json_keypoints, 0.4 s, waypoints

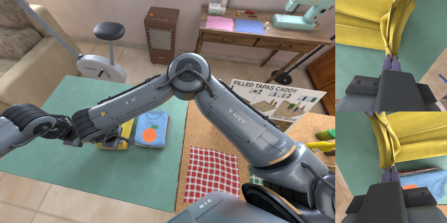R 424 139 914, 6 10 -99, 84 -54 0, 6. L 494 262 913, -3 -2 -100, -84 54 1, 6. Camera 214 -28 1489, 38 -20 -90, -46 -89 0
{"right": {"points": [417.0, 127.1, 1033.4, 413.2, 146.1, 914.3, 434.9, 132.2, 914.2]}, "left": {"points": [497.9, 264.6, 1033.3, 482.9, 268.8, 913.6, 505.2, 254.6, 913.3]}}

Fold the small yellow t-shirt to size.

{"right": {"points": [416.5, 125.9, 1033.5, 412.7, 146.1, 914.5, 435.4, 131.5, 914.3]}, "left": {"points": [498.6, 264.8, 1033.4, 483.5, 269.0, 913.7, 506.0, 254.7, 913.3]}}
